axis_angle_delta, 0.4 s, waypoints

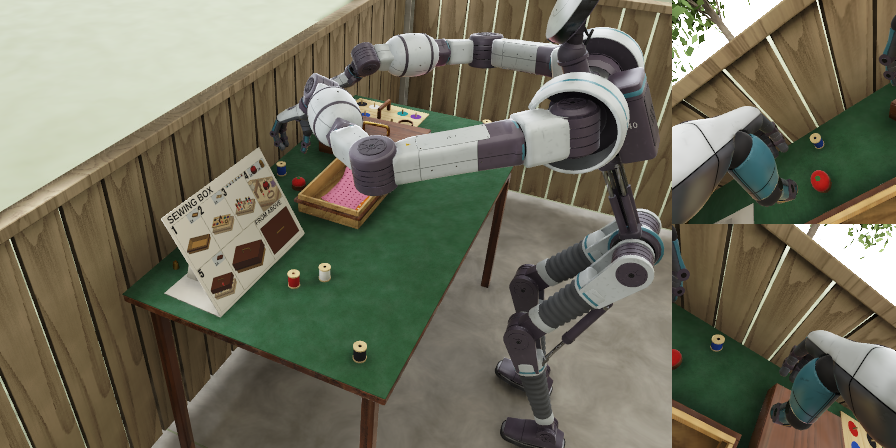R 899 -146 168, 0 0 -100, 100 -1 0, 50, tips 21 23 153, 30 93 155, 6 93 155. L 902 116 175, 0 -1 -100, -100 1 0, 50, tips 21 -23 153, 30 -93 155, 6 -93 154. Base. Camera -35 1682 1158, 36 -73 -58, -89 -45 1

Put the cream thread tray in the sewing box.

right position: -0.1 0.0 0.1; rotation: -0.64 -0.77 -0.03 0.1; gripper: 5.0; thumb: 0.0 0.0 0.0; index: 0.0 0.0 0.0; middle: 0.0 0.0 0.0
left position: -0.1 0.0 0.0; rotation: -0.43 -0.89 -0.11 0.1; gripper: 5.0; thumb: 0.0 0.0 0.0; index: 0.0 0.0 0.0; middle: 0.0 0.0 0.0
base: 4.7 -1.8 -0.1
